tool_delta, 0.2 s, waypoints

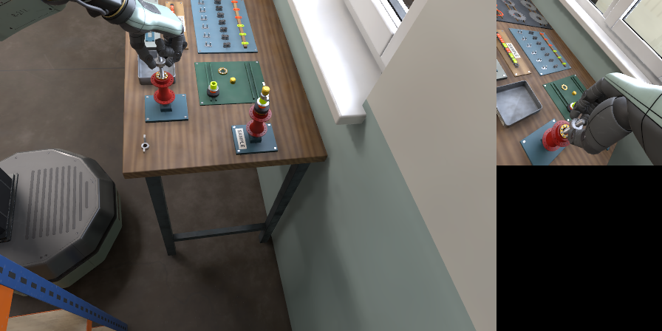R -136 517 586, 0 100 0, 82 0 58, 16, tips 19 37 148, 31 73 150, 8 73 149, -13 49 72. Base. Camera 1467, 11 85 52, 99 -13 0

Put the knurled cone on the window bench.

R500500473500500500485t501511497i499492498m500496498r500501497 B500500500
